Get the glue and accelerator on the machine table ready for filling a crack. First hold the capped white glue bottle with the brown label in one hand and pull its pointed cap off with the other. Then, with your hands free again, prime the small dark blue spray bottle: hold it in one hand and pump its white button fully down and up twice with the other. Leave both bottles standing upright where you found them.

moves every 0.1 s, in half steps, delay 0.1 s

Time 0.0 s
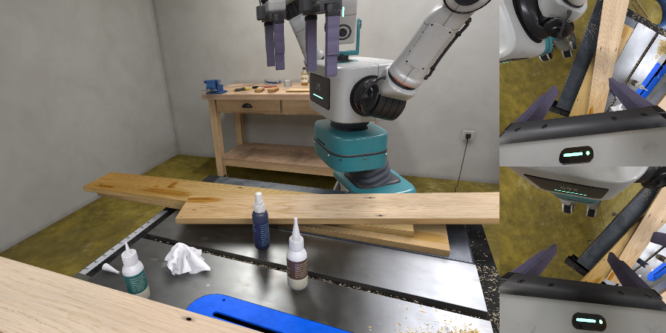C522 R516524497500600500512500401128e537477566 L539524442500600500512500401128e603486417

hold
L499502498500496500500
L499506494499490503460e502508490
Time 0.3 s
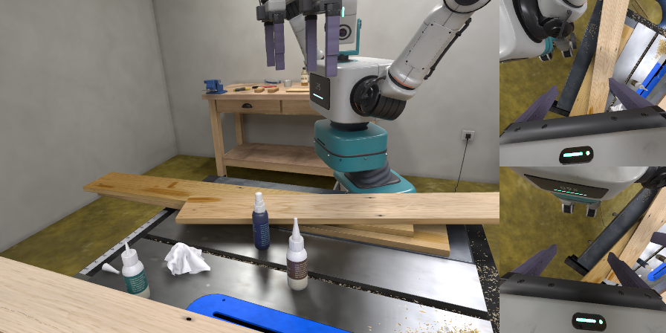C522 R516524497500600500512500401128e537477566 L539524442500600500513500401128e603486417

L497512486498482505460e501518475
L494520476497470508460e502524470
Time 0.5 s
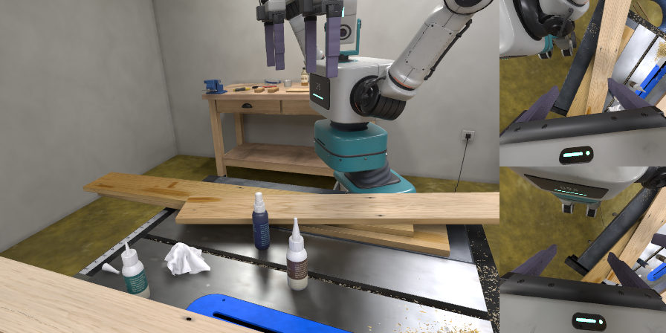C522 R516524497500600500512500401128e537477566 L539525442499600499518500402112e604486416

L492528468496460509463
L491532464497454511500
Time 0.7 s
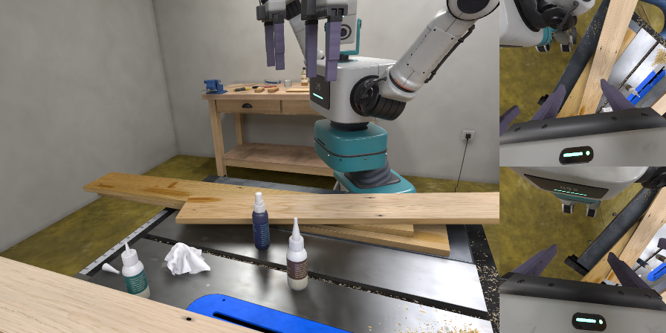C522 R516524497500600500512500401128e537477566 L538529437495600497535499406078e605490412

L490532463497450513500
L492532462497448513500
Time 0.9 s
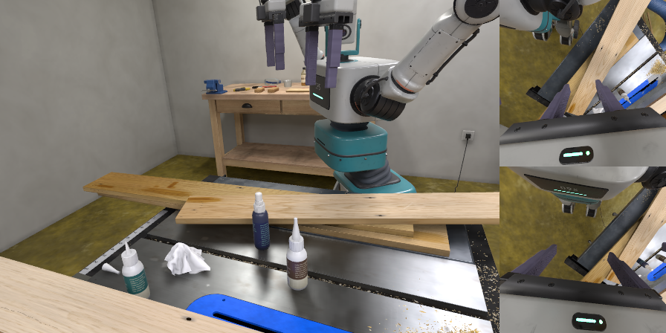C522 R516524497500600500512500401128e537477566 L536532433491599495552501415064e608492411

R498502496498502501500 L492534462498448514500
R496504493496506500460 L492534462501450515500e521530480
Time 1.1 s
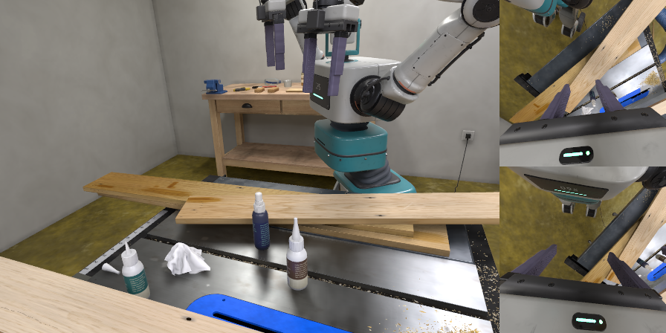C522 R516524497500600500512500401128e537477566 L536535430488599493564502423064e610493411

R492506488491514500460 L492532462501450515500e519532479
R487512480487524500460 L491532460501450515500e524522494
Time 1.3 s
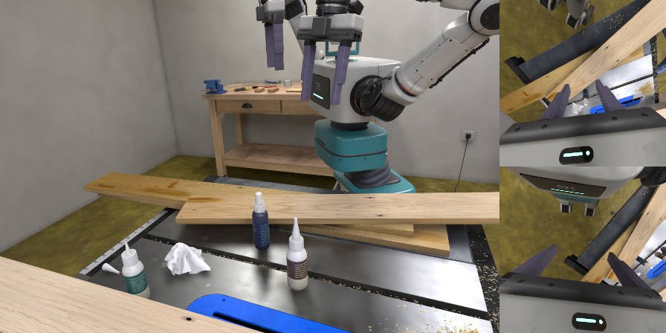C522 R516525496500600498509498400128e537477567 L535539426484598491577507437064e612496409

R482516473482532500460 L492532462502450517500e529520499
R482518469478536500460e488502524 L492532462502450517500e521532485
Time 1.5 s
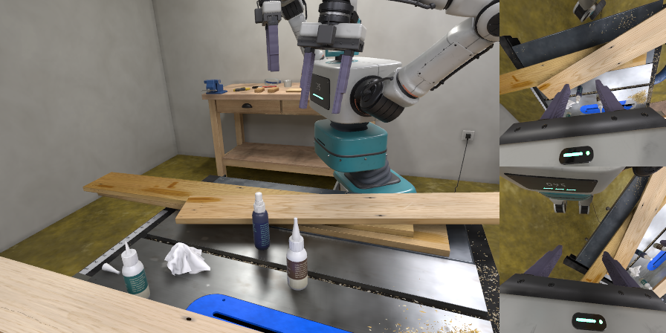C522 R513527493499599490495490401088e537477569 L533543420479597487590514458064e617500408

R480518465475536499460e483506529 L491534460505450518500e517536480
R477518464477536498460 L491534460507452519500
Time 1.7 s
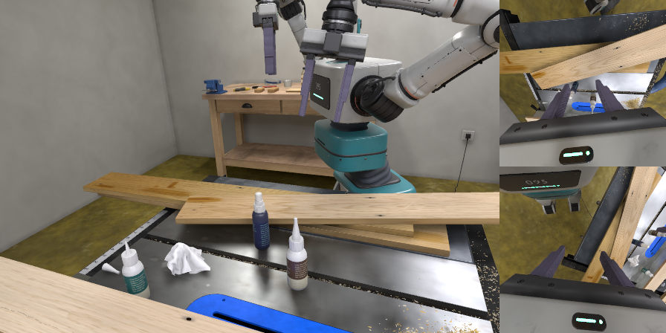C522 R512528490497599483484483403088e536477571 L533546417476596485594519471064e617502406

R478518466476538497460 L492532462507452519500
R480518465474538493480 L492532463507452519500
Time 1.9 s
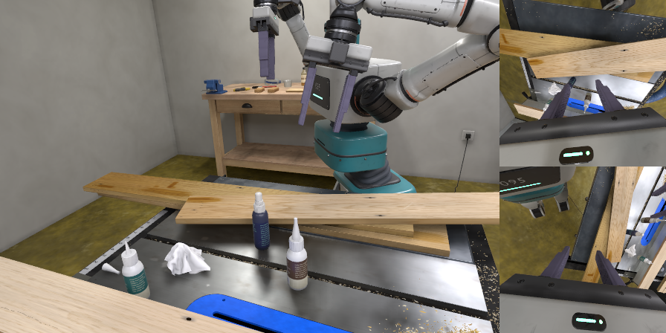C522 R509530486495597475471475408054e535477573 L531550413472595484596527490064e620506405

R478516466473536491500 L492532462508452520500
R478516466475534490500 L492532462508452520500e524526499
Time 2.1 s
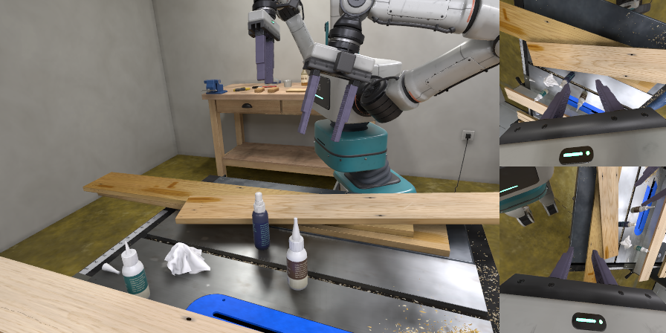C522 R507532482494594466457467416045e535477575 L531554409468593481594534509064e623508406

R479516468475534490500 L492530462511452521500e520530494
R479518468474534489500 L492532462512454523500
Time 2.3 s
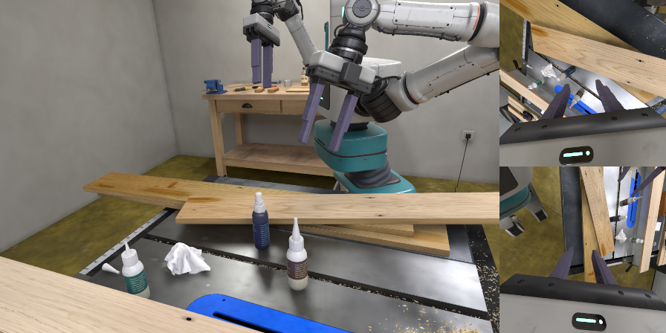C522 R504534479492591458445461426045e534477577 L530557404464591479587541527064e625511406

R479516468473534487500 L492532462512454523500
R479516468472532485500 L492530462512454523500e519524502
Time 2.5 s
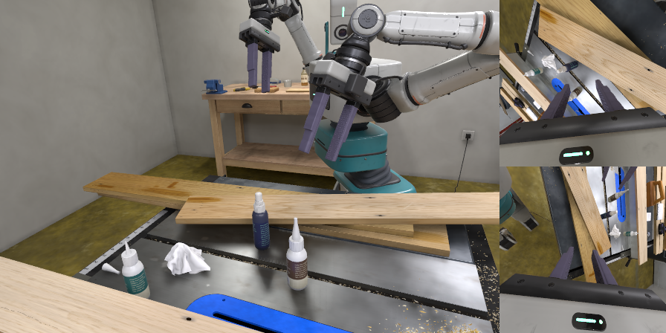C522 R502536475490586451434457438045e534477579 L529561400460589476577546544064e628513406

R478516466473530482500 L492532462514456522500e515530494
R478516466473530482500 L492532462516456523500e518518504
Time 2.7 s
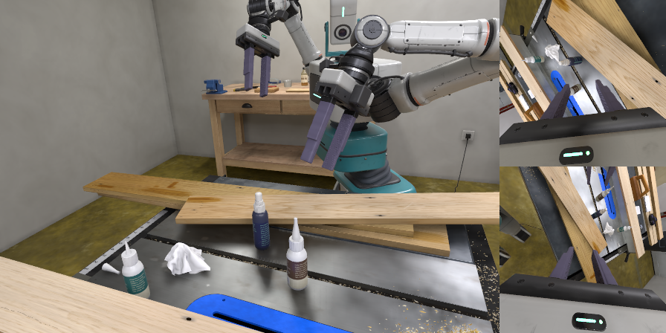C522 R500538472489581443425456452045e534478580 L528565396457586474564550559064e630516406

R478514466472530481500 L492532462517456525500e518508513
R479514468472528481500 L492530463515458526500e518508513
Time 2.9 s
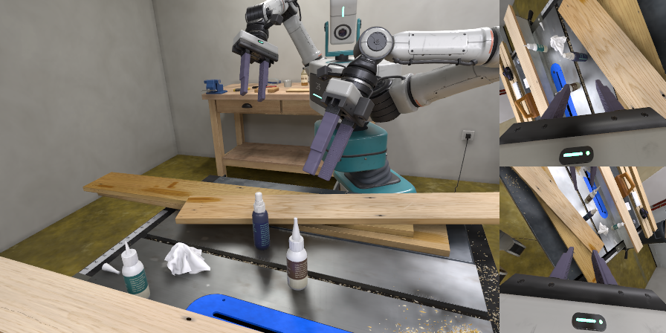C522 R497540468487576436417457465045e533478580 L526568391454584472548550572064e632518407

R479516468473528478500 L492532462515458526500
R481516467472526476500 L493532461518458527500
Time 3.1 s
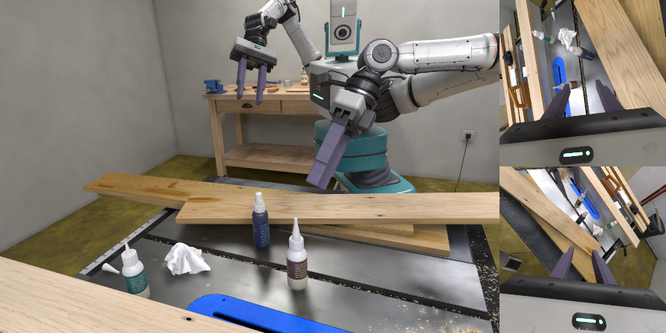C522 R495541464486570430410461479045e531479580 L525572387450581469531550581064e634519408

R479514468470524477500 L492532462521460528500
R480514470470524477500 L492530462521460528500
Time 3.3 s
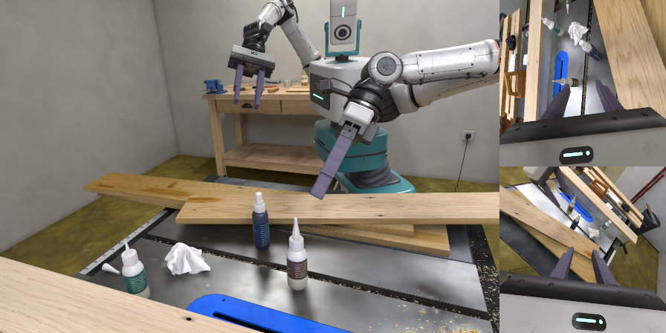C522 R493543460485563424405468492045e529480580 L525575383447578467512545588064e635520409

R480514470471522474500 L492530462522460529500
R479514468472520472500 L492532462522462529500
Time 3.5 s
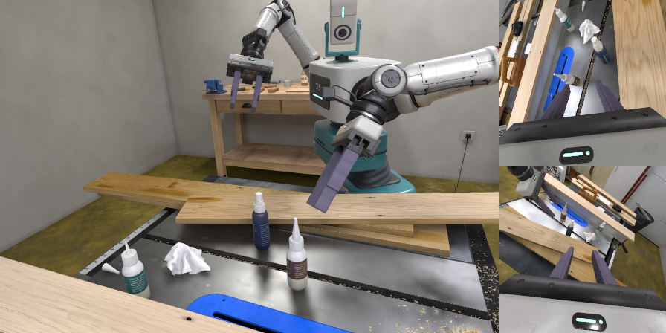C522 R490545457483556419403477504045e526482579 L523579379444575466494538592064e636521409

R477512469470518473500 L493532461522462529500
R480514470470518473500 L492530462524462530500
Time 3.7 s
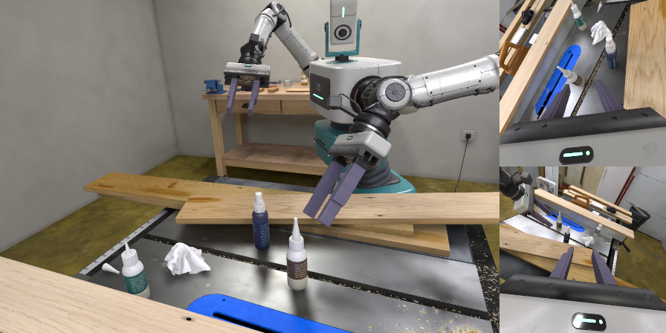C522 R488546453483548414402489514045e521486579 L522583374441572464477528593064e636523408

R481514472472516472500 L493528465524466528500
R483512475476512474500 L495526469519472524500
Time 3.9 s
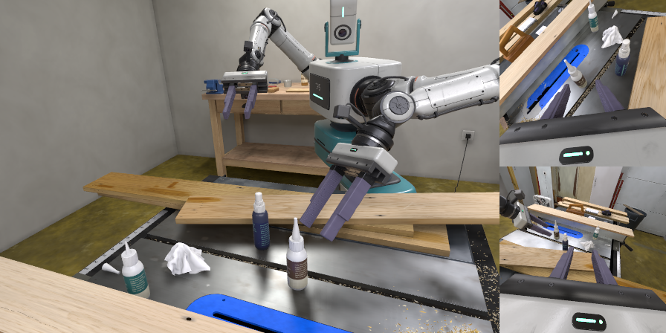C522 R486548450482540410402501521045e516490578 L521586370438568462461515591064e637526407

R486506482480508483500 L494520476514478518500
R492504488487506489500 L497512486511486512500
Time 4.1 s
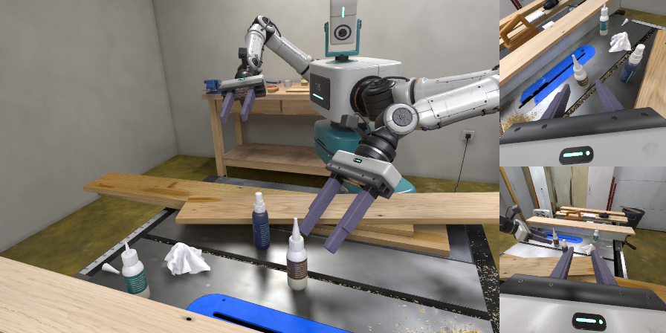C522 R483549447481533407404514525045e508499579 L521589366436565460450504587064e637531406

R496502493492504493500 L501506493505492506500
hold
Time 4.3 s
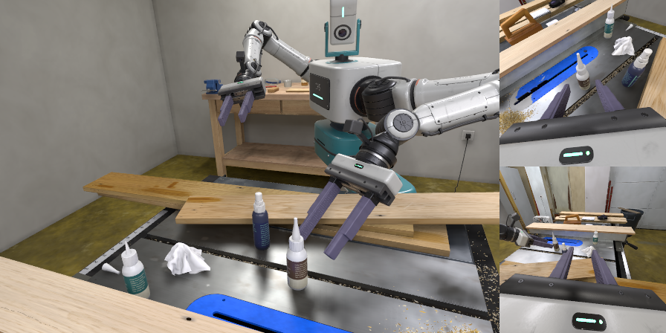C522 R483549446481531407405517526045e507500578 L521590366435564460448500585064e637532406

hold
L500498500500500500500
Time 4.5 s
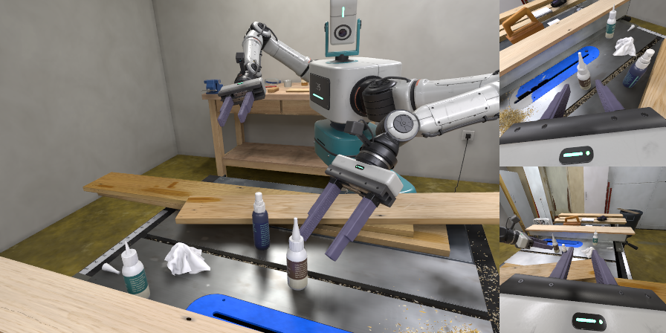C522 R483549446480530407405518526045e506501578 L521590365435564459447500585064e637533406

hold
L500500500
L497502499
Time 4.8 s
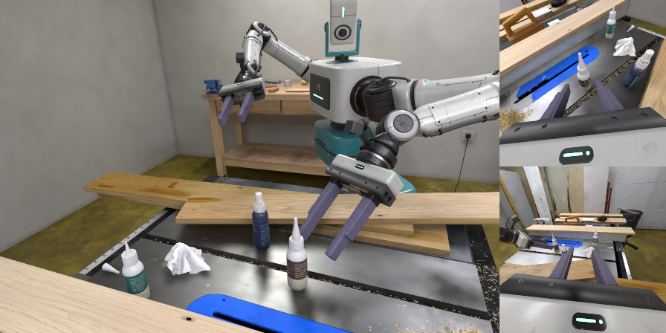C522 R483549446480530407405518526045e506501578 L521590365435564459447500585064e637533406

L492504497
L485510492
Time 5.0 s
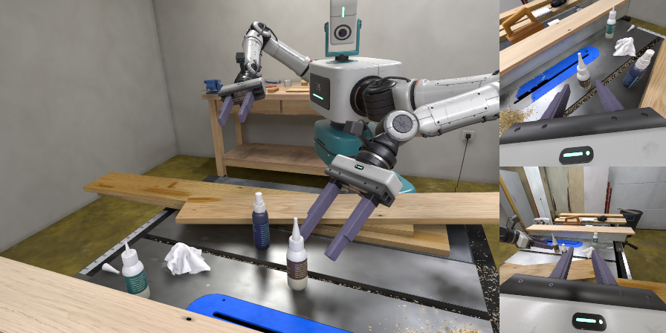C522 R483549446480530407405517526045e506501579 L520590365435564459447500585064e637533406

L477516487
L469520482
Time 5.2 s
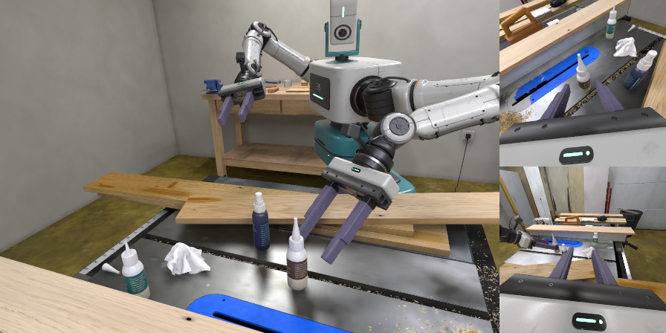C522 R483549446480530407405517526045e506501579 L518591364435564459447500585064e636533404

L462522479
L463524481
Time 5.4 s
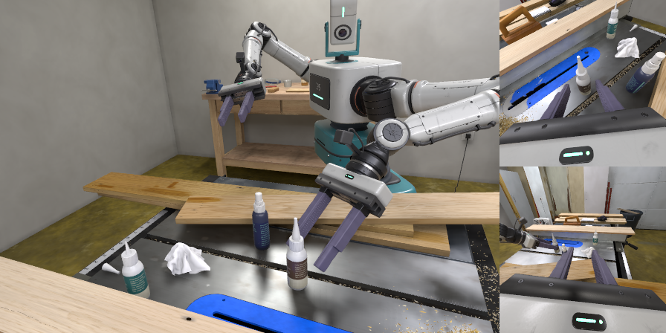C522 R483549446480530407405517526045e506501579 L514594362435564459447500585064e632535401

L468522485
L476514488
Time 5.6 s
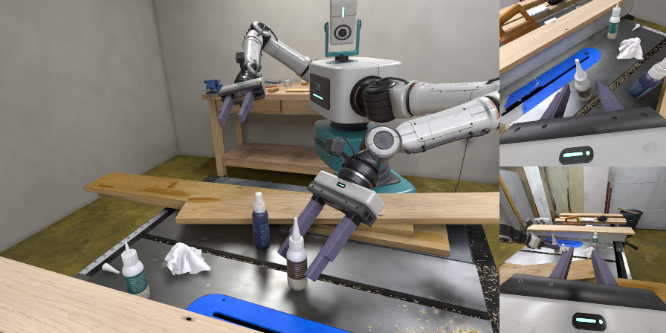C522 R483549446480530407405517526045e506501579 L510596360435564459447500585064e628537397

L484508490
L491504496
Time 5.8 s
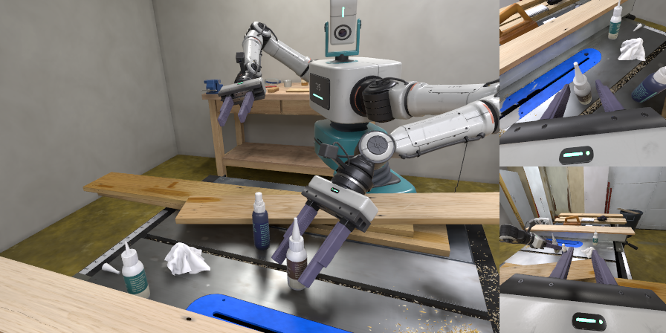C522 R483549446480530407405517526045e506501579 L508598359435564459447500585064e625538395

hold
hold
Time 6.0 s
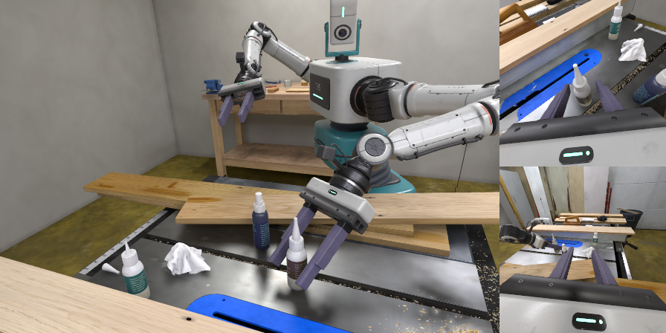C522 R483549446480530407405517526045e506501578 L507598359435564459447500585064e624538394

L501500502500500500460
L500500500500500500460
L500500500500500500460
L500500500
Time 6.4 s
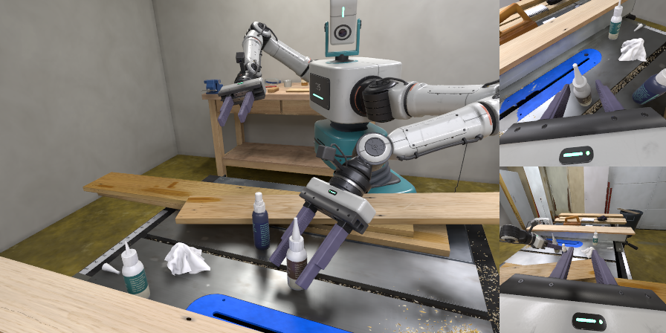C522 R483549446480530407405517526045e506501579 L507598358435564459447500585064e624538394

L500500500500500500460
L500500500500500500463
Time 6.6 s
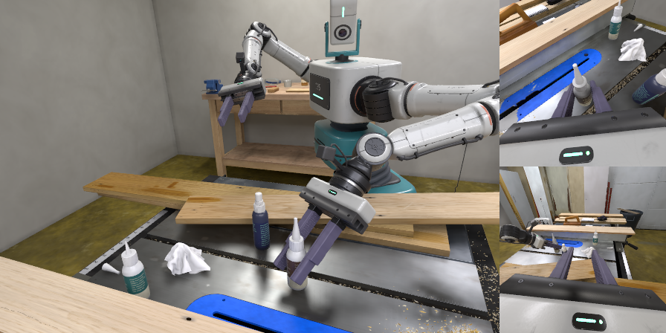C522 R483549446480530407405517526045e506501579 L507598359435564459447500585035e624538394

hold
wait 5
L504492503
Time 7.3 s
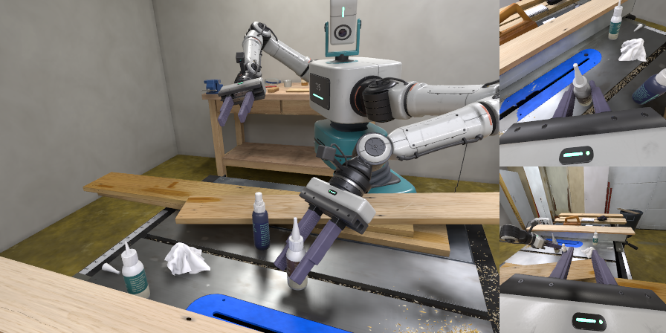C522 R483549446480530407405517526045e506501579 L507598359435564459447500585035e624538394

L508484507
L514470515500502500500
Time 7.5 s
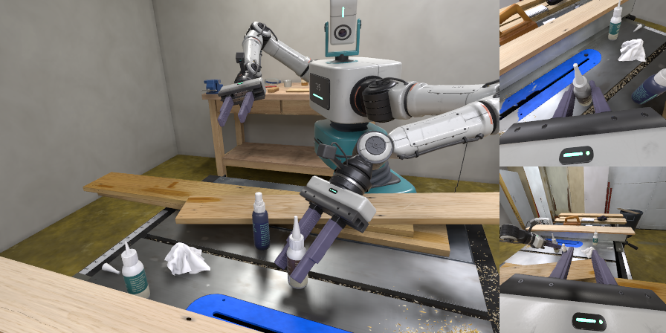C522 R483549446480530407405517526045e506501579 L508597359435564459447500585035e624538394

L518456527500508500500
L518450545500516500500
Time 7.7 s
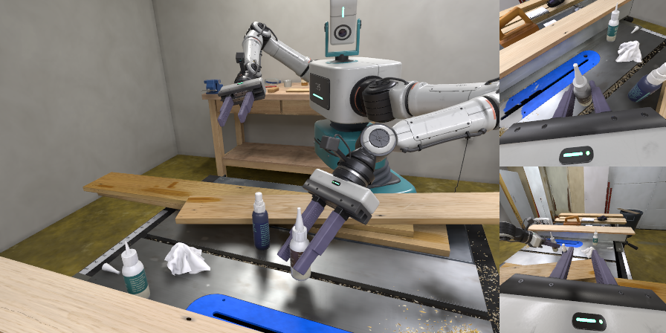C522 R483549446480530407405517526045e506501579 L509593361435564460448500585035e626537396

L516448562500522500500e538478534
L512448577501530502500e540484538
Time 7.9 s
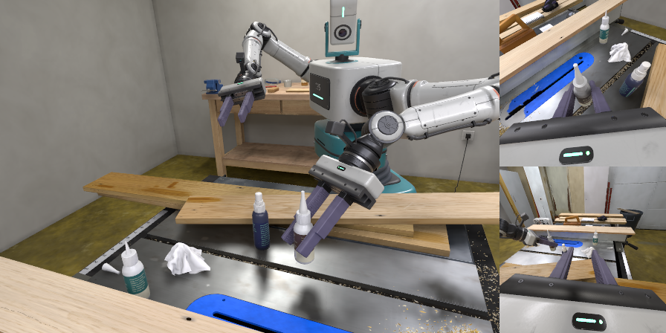C522 R483549446480530407405517526045e506501579 L512587367432564465454500589035e630534399

L509452588501536502500e534490536
L508454590500538500500e532500531
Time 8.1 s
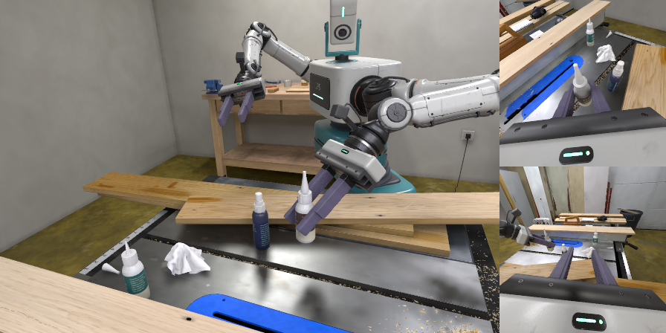C522 R483549446480530407405517526045e506501578 L513582376428564473465500594035e635532403

L505456592500538500500e524514521
L494462589502536499500
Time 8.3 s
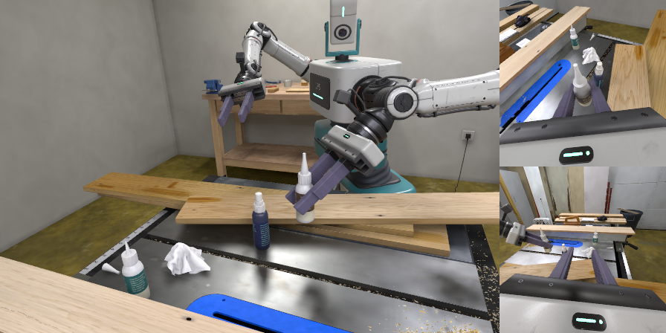C522 R483549446480530407405517526045e506501578 L514577386425564483479501598035e638532407

L478470583502536499500
L453482578500534500500
